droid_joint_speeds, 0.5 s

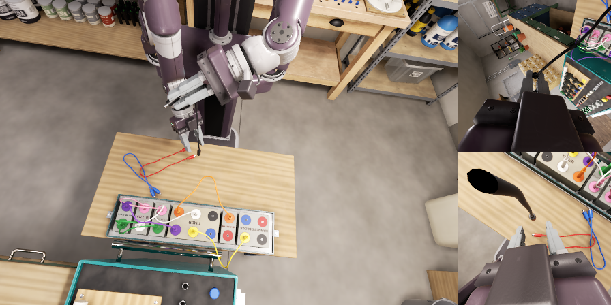R joints -23 -4 63 118 -11 -31 -9, 345 -47 131, 47 30 -83, 66 -75 10, 44. L joints -13 2 -5 121 -100 -47 -49, 423 -58 494, 37 -82 -43, 35 56 -75, 11. Torso joints 808. Base. Camera 706 28 873, -42 6 -90, -8 99 11

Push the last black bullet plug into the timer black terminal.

[-0.07, 0.10, -0.06, -0.15, 0.05, 0.11, 0.03, 0.95, 0.00, 0.00, 0.00, 0.00, 0.00, 0.00, 0.00, 1.00, 0.000, 0.000, 0.000, 0.000]
